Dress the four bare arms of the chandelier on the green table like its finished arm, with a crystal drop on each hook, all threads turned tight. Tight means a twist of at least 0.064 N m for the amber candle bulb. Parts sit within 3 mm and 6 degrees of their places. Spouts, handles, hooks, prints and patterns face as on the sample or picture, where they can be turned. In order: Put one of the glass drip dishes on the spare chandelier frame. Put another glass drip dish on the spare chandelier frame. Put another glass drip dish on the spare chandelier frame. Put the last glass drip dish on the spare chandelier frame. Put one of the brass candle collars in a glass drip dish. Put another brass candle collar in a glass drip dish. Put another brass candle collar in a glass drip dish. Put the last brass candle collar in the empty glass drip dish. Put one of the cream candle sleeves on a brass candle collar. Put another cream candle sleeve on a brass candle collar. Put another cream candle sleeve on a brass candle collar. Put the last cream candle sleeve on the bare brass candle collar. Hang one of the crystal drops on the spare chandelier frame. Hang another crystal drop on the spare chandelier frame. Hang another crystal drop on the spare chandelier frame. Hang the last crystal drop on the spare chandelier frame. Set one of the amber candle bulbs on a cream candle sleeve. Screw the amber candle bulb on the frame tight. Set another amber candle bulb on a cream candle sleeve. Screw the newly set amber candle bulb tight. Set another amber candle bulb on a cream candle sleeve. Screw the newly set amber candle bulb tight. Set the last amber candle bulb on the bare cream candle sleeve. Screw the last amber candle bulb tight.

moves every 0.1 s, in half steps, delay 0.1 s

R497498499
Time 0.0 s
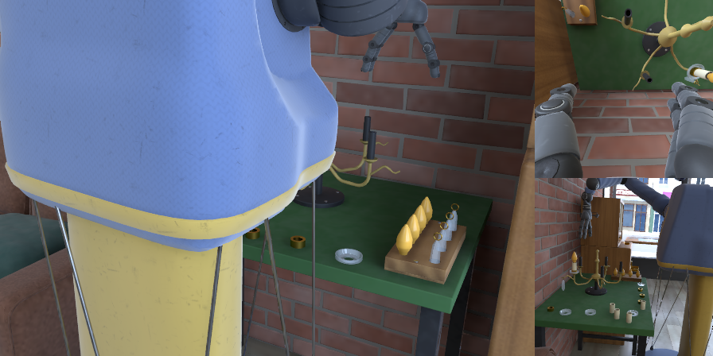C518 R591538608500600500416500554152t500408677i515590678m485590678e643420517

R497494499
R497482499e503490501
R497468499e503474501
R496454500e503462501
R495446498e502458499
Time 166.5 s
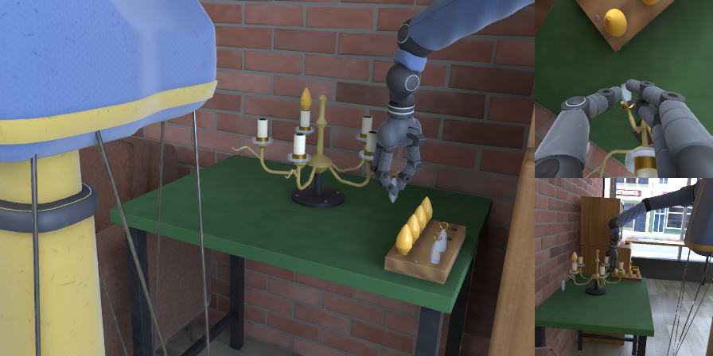C518 R585604566506599513406510466002t500486677i515512678m485510678e622472467

Rt500496500i500505500m500504500
Rt500492500i500510500m500511500
Rt500485500i500517500m500519500
Rt500483500i500518500m500520500
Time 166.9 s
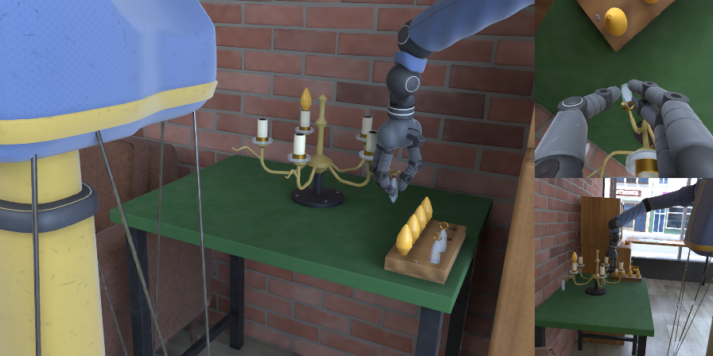C518 R585605566506599513406510466012t500481677i515517678m485515678e622473467

Ri500512500m500514500
hold
hold
hold
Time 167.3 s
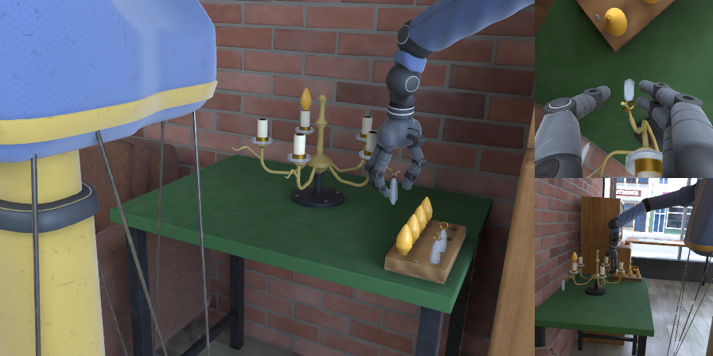C518 R585605566506599513406510466047t500465677i515534678m485534678e622473467

R497494499
R496492498
R494484497
R494478497
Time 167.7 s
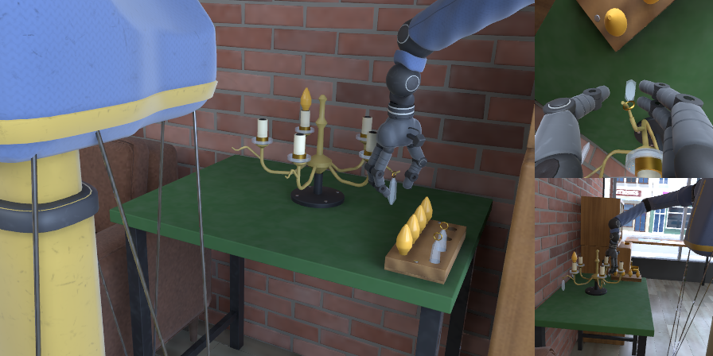C518 R585604566506599513406510466048t500464677i515534678m485535678e622472466

R493468495
R493460495
R492452493
R493452492
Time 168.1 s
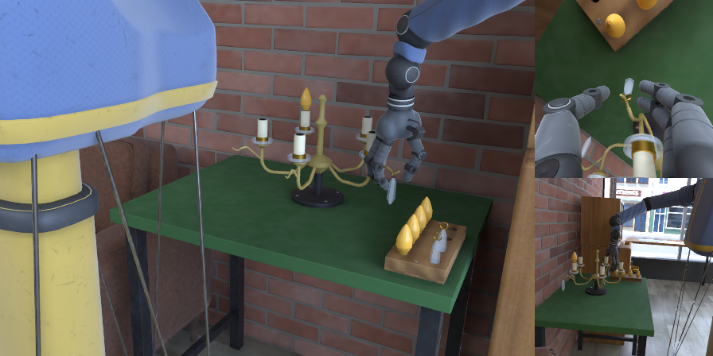C518 R584599565506599513406510466048t500464677i515534678m485535678e622470465

R494456494
R496464498
R496478498e500484500
R497490499e499490503
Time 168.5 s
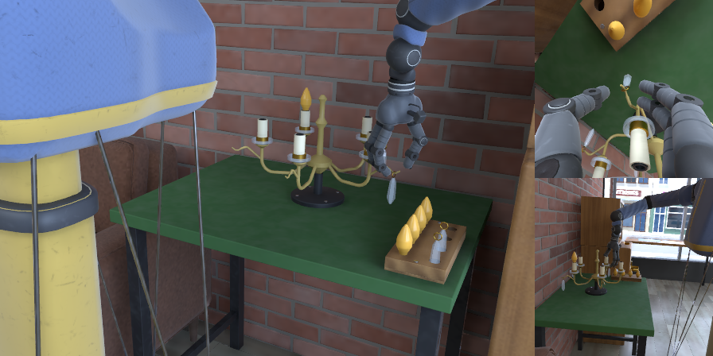C518 R583590564506599513406510466048t500464677i515534678m485535678e623466462

Re499500503
hold
R496498498
hold
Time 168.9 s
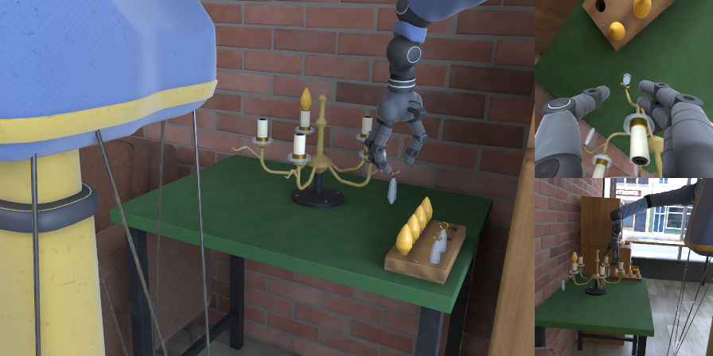C518 R584589564506599513406510466048t500464677i515534678m485535678e623465463

hold
R497496499
hold
hold
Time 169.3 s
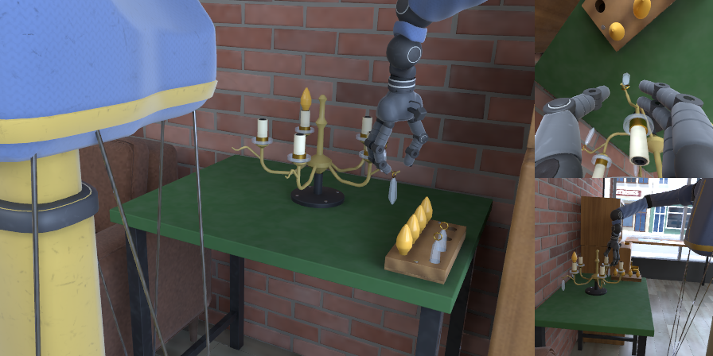C518 R583589564506599513406510466048t500464677i515534678m485535678e623465463

hold
hold
hold
hold
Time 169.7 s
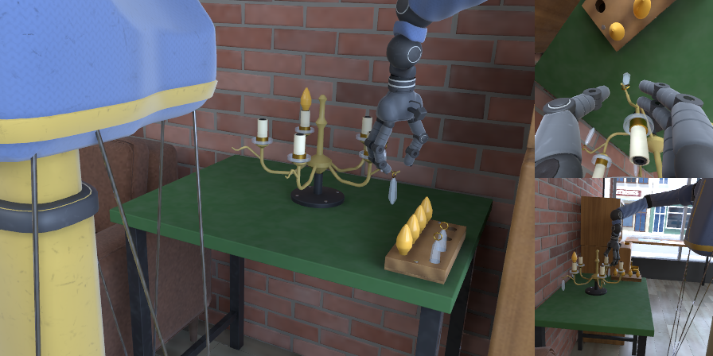C518 R584589564506599513406510466048t500464677i515534678m485535678e623465463

hold
R496496498t500503500i500498500m500497500
R497492499i500499500m500498500
R497482499t500505498i500496499m500496499
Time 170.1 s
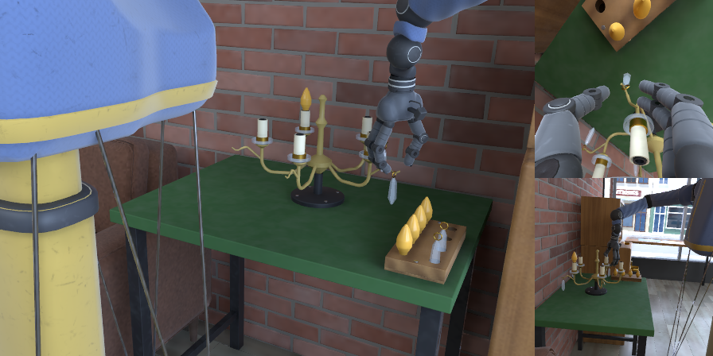C518 R583589564506599513406510466047t500465677i515534678m485534678e623465462

R498474497497498499500t500501500i500499500m500499500
R500470484496486498500t500503500i500498500m500497500
R506472467496470498500t500500501i500498501
R516486438494448497500t500502500i500498500
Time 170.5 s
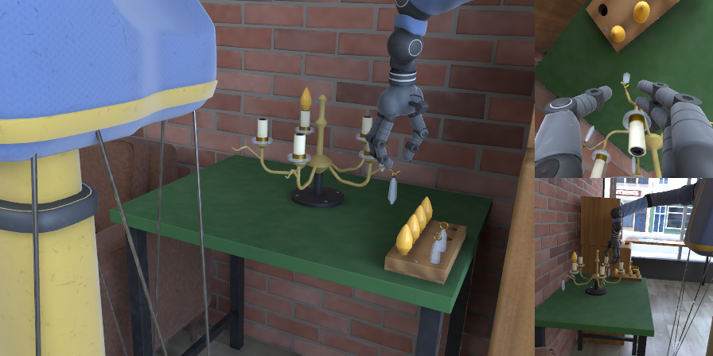C518 R584585562506599512408510462041t500468676i515532678m485532678e623463461

R521502412491428496500t500499500i500498500
R525514398490418494500e500494410
R524518397491416496500
R525518401491418496500
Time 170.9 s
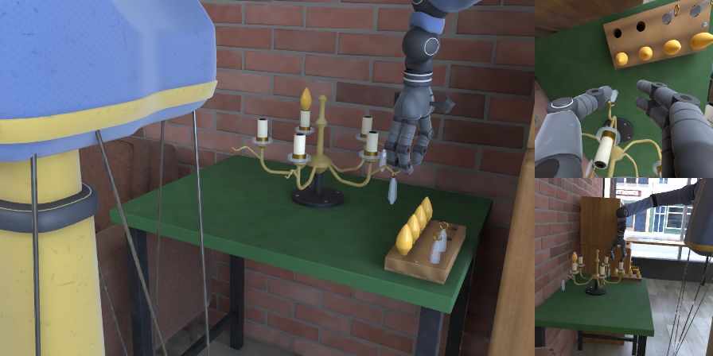C518 R588585546504600509436509424039t500469677i515530678m485530678e623461445

R525520401492418498500
R523522407492418498500t500501500
R522522409492418498500e486504423
R519524420493420499500e486500439
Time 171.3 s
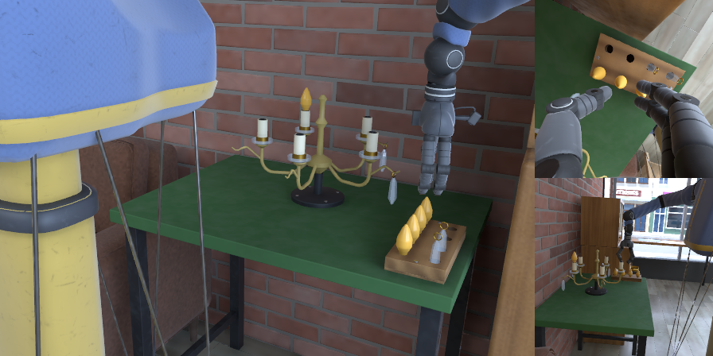C518 R594590525502600505491505401039t500469677i515530678m485530678e621462426

R515526437494424501500
R509524458494436501500
R503522480496456500500
R499514494497476499500
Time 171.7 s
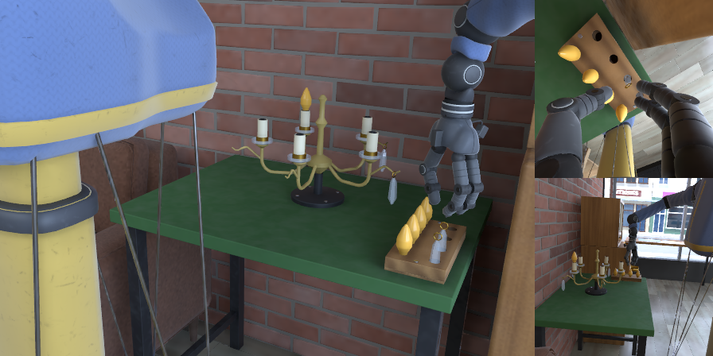C518 R598596511500600501543501410038t500469676i515530678m485530678e619462416

hold
R497498499500498500500
hold
hold
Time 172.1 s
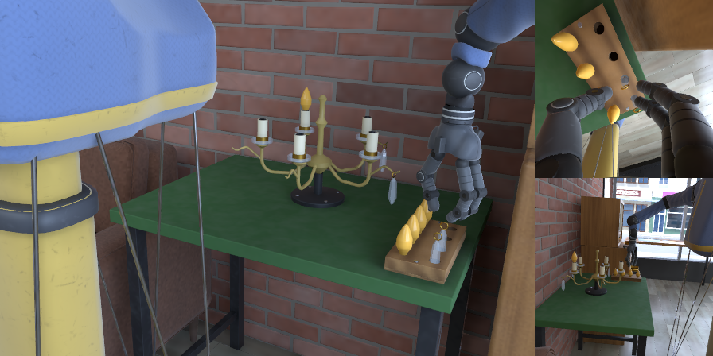C518 R598598510500600500553500415038t500469676i515530678m485530678e619463417

R498516501t500505500i500495500m500495500
R498534501
R498546501500502500500t500505500i500495500m500495500
R497546499t500505500i500495500m500495500
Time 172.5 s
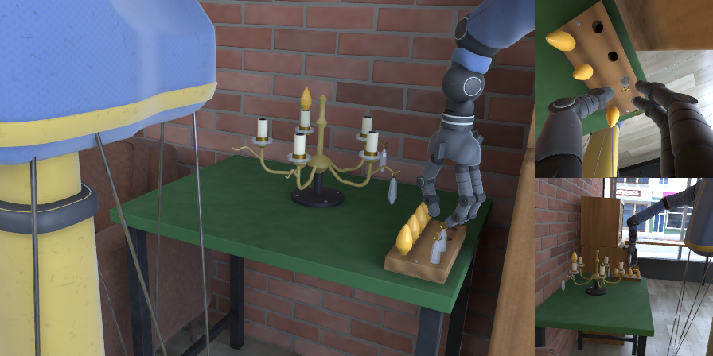C518 R598602510500600500553500415031t500473676i515526678m485526678e620464418

R497542499t500505500i500495500m500495500
R497536499t500505500i500495500m500495500e502510512
R497528499t500505500i500495500m500495500e502504512
R498516501t500505500i500495500m500495500e500506509
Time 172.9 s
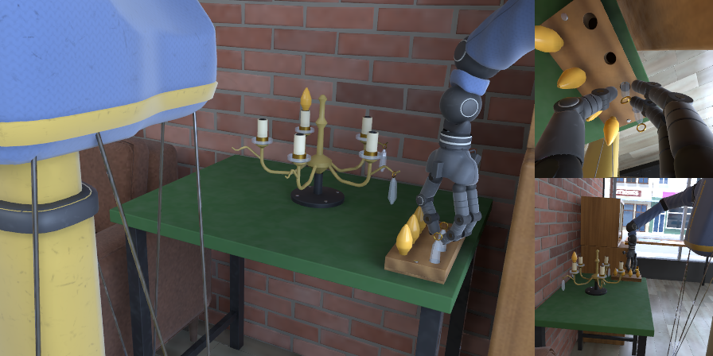C518 R598612510500600500552500415020t500479676i515521678m485521678e620467422

R497506499t500505500i500495500m500495500
Rt500505500i500495500m500495500
Rt500505500i500495500m500495500
Rt500505500i500495500m500495500
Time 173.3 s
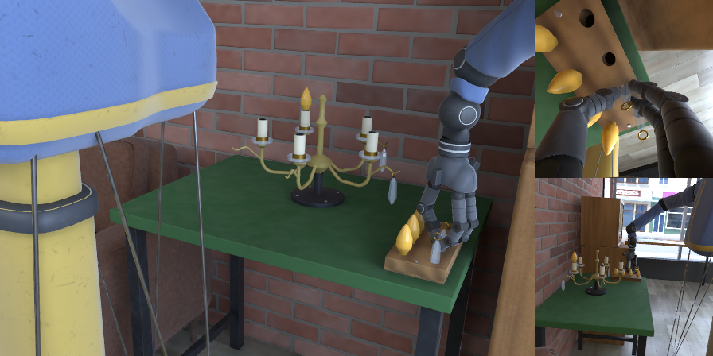C518 R598614510500600500552500415008t500485676i515515678m485515678e620468423

Rt500499500i500495500m500499500
Rt500499500i500495500
R497498499t500503499i500499499m500497499
Rt500508498i500499499m500495499
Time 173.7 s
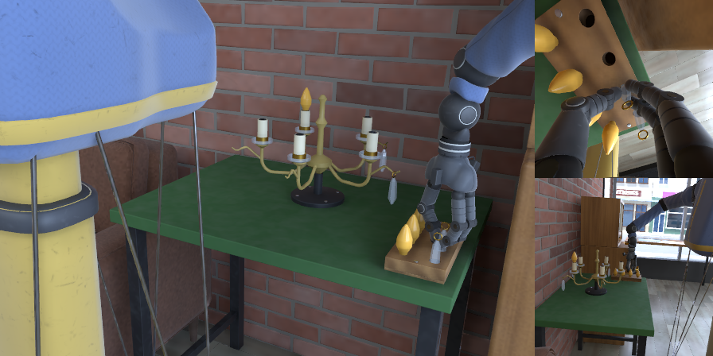C518 R598614511500600500552500415005t500485677i515510678m485514679e620468423

Rm500496499
Rt500505498i500498499
Ri500497499m500495498
hold
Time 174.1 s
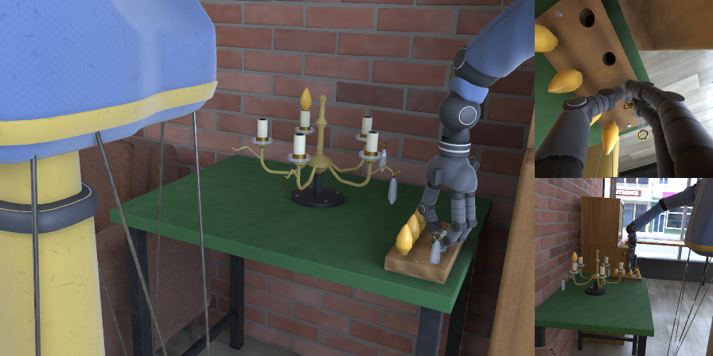C518 R598614510500600500552500415002t500488677i515511678m485513679e620468423

R498498501
hold
hold
Rt500505498
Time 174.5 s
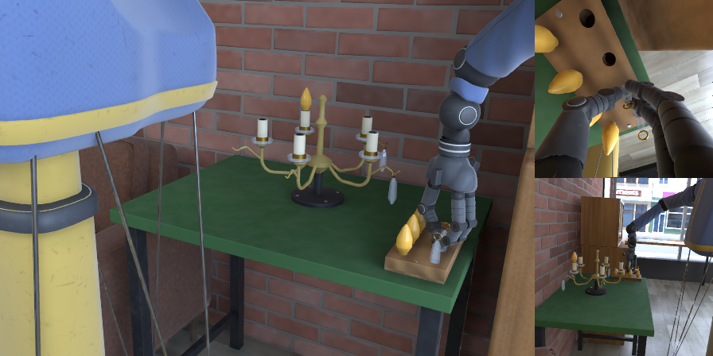C518 R598614511500600500552500415002t500487677i515511678m485513678e621468423

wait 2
R497488499
R497478499i500497498
R497470499
R498464501t500506498
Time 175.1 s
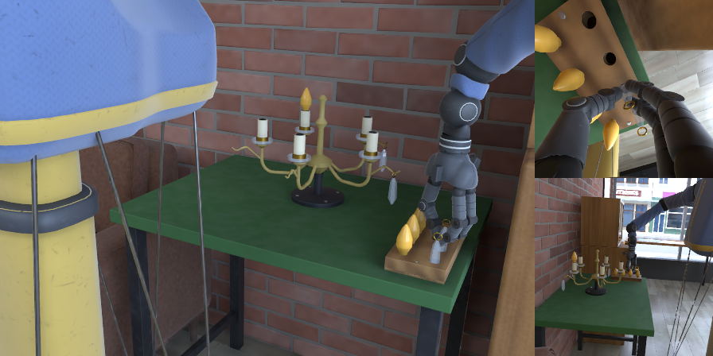C518 R598612511500600500552500415002t500487677i515511678m485513678e620467422

R498456501
R497446499500502500500i500497499m500495498
R498426501
R497406499497504499500i500496499m500494498
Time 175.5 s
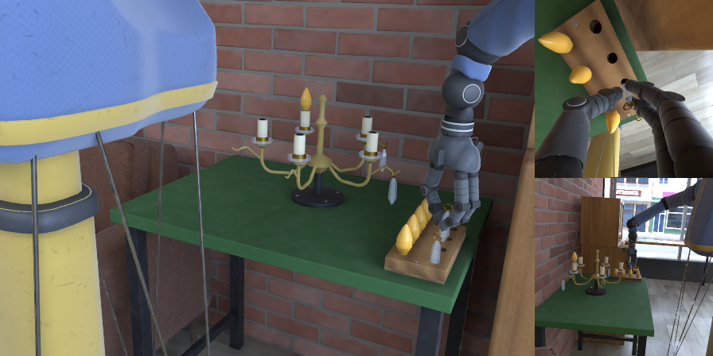C518 R598602511500600500552500414002t500488677i515511677m485513678e620465418

R495392503497506499500
R490388503498508501500e496468477
R485388506498510501500e495466482
R476390514500512500500e497466495
